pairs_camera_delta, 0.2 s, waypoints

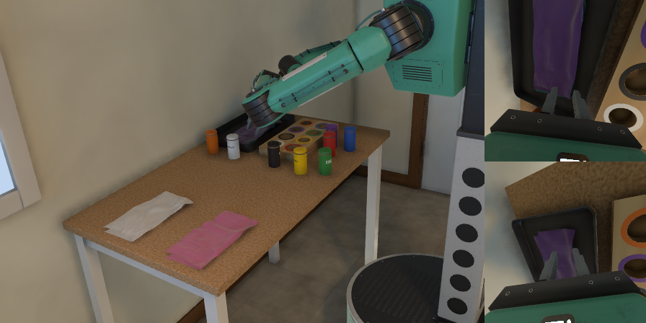R 131 -198 2050, -24 76 61, 78 52 -35, 31. L 43 -124 1924, -25 76 61, 77 53 -35, 31. Base. Camera 779, -8 -90 -43

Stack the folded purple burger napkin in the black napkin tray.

R: position x=+1 y=-15 z=-9 rotation rx=-1.2 ry=+0.8 rz=-1.5 | L: position x=+1 y=-16 z=-9 rotation rx=-1.5 ry=+0.9 rz=-1.5 | base forward=+0 left=+0 turn_left=+0.0
